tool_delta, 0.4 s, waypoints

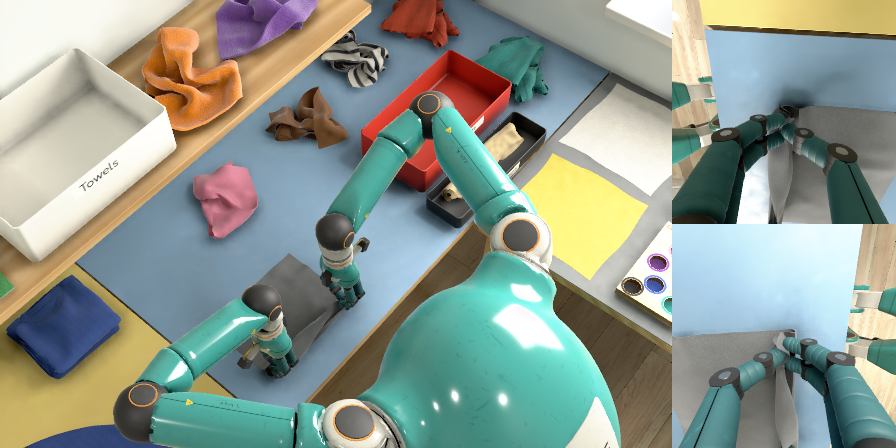R -46 1583 914, 3 100 -2, 76 -4 -65, 0, tips 0 -7 144, 12 7 146, -12 7 145. L -179 1583 765, 2 100 -1, -76 3 65, 0, tips 0 6 144, 12 -7 145, -12 -6 145. Base. Camera 1614, -3 82 57, 100 4 0

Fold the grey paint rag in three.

R500508489495499500501t500507497i500495498m500495498 L499494490504499500500t500495498i500503498m500505498 B500500500
